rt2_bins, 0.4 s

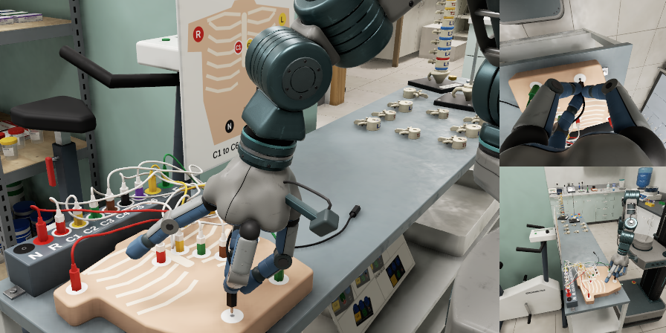R 387 249 93, 19 11 -97, 76 61 22, 116, tips 0 -16 158, 10 0 154, 0 119 142, -10 0 154. Base. Camera 35 651 459, 58 -72 -39, -78 -63 0

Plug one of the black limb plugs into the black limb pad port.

0 128 128 121 127 129 128 72 128 128 128 128 128 128 128 128 128 128 128 128 128 128 128
